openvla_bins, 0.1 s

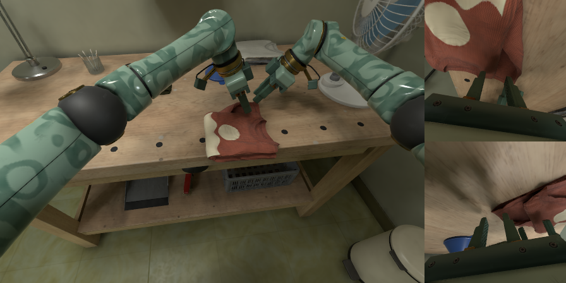R 147 -149 599, -53 48 69, -20 73 -66, 30. L 96 -110 545, 42 56 71, -12 -74 66, 39. Base. Head 0 50. Camera 1279, 0 -64 -77

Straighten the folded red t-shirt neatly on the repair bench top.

128 128 128 128 128 128 70 128 128 128 128 128 128 90 128 128 128 128 128
